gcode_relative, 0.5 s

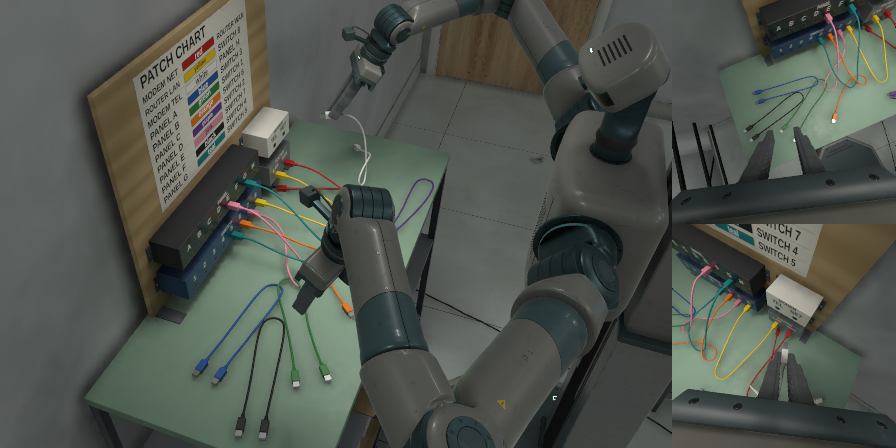R 651 -278 224, 46 21 -86, 42 -91 0, 12. L 473 336 259, 35 -10 -93, -26 -96 1, 36. Base. Camera 211 977 1054, 24 -70 -67, -94 -34 2

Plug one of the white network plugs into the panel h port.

T1 G91 G1 X-6.3 Y-1.7 Z12.8 A0.9 B0.6 C-0.3 S0.0
